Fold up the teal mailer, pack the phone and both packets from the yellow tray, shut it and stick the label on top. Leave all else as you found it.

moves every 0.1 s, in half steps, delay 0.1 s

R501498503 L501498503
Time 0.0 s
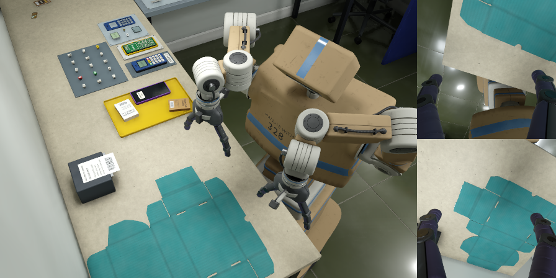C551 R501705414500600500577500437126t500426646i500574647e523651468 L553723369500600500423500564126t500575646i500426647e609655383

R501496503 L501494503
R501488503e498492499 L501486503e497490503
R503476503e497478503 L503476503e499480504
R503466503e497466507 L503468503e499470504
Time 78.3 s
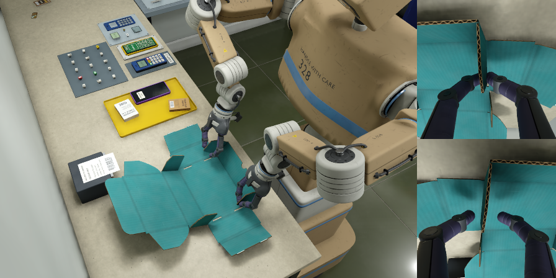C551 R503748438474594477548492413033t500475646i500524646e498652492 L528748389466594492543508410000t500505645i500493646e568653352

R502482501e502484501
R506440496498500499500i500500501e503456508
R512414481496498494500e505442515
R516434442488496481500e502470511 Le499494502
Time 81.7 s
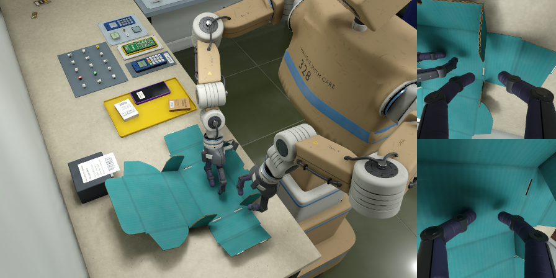C551 R509755406507590457547459422031t500477646i500524647e501667485 L530734381471595510555525421033t500525646i500476647e584647337

L511492431564462484500e588536448
R502514505e503504499 L507500443560460482500
L502510460557456479500
L497520480552454475500
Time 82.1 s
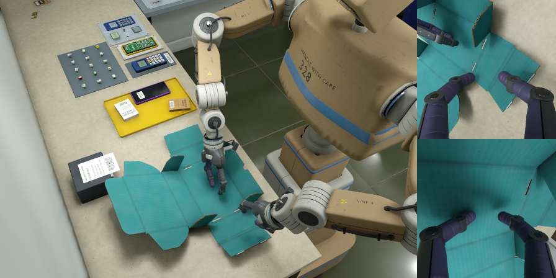C551 R509755406507590457547459422032t500476645i500524647e501666485 L532733366474584548580547462033t500525646i500476647e604656324

L491532495548452469500
L486538508544452468500
Rt500485503 L485544518543452467500
L484546524541452464500
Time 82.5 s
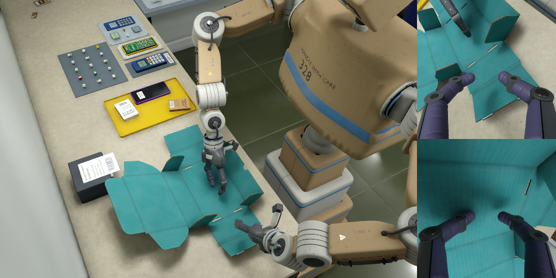C551 R509755406507590457547459422032t500476645i500524647e501666485 L530740366471569566594532509033t500525646i500476647e603669325

L484548526541450464500
L485542522535456469500
L493522512522474483500
Rt500486504
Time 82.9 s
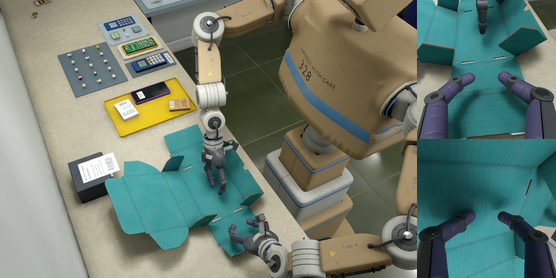C551 R509755406507590457547459422032t500476645i500524647e501666485 L527749370464558573590501544033t500525646i500476647e603680328

hold
hold
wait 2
L499498504
hold
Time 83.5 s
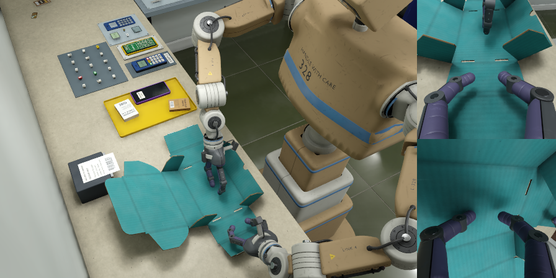C551 R509755406507590457547459422031t500476646i500524647e501666485 L527750370463557573589500545033t500525646i500476647e603680328

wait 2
Lt500502501i500498501
Rt500486503 Lt500516503i500484503
Lt500543500i500456500
Lt500562487i500440490
